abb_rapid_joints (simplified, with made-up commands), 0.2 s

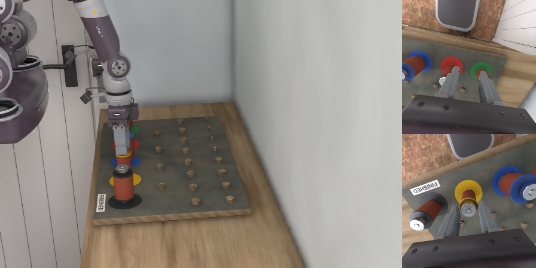R joints -14 11 43 107 0 19 21, 355 -116 119, 0 0 -100, 13 99 0, 39. L joints -5 3 31 129 -1 16 6, 298 168 161, 0 0 -100, -1 100 0, 41. Torso joints 794. Base. Camera 428 -1650 798, 8 92 -39, 100 -10 -2
T_ROB_R: MoveAbsJ [-13.8,11.4,42.7,107.0,0.2,18.5,21.2], v10, fine, tool0;
T_ROB_R: g_MoveTo 38.6;
T_ROB_L: MoveAbsJ [-5.2,3.4,31.5,129.3,-0.8,15.6,6.4], v10, fine, tool0;
T_ROB_L: g_MoveTo 41.2;
Set_torso [793.8];
Set_base [0.0,0.0,0.0];

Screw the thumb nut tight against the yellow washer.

T_ROB_R: MoveAbsJ [-13.5,6.9,40.1,109.5,0.2,23.1,21.0], v150, fine, tool0;
T_ROB_L: MoveAbsJ [-5.2,3.3,31.5,129.4,-0.8,15.5,6.5], v10, fine, tool0;
Set_base [-0.1,-0.1,0.0];
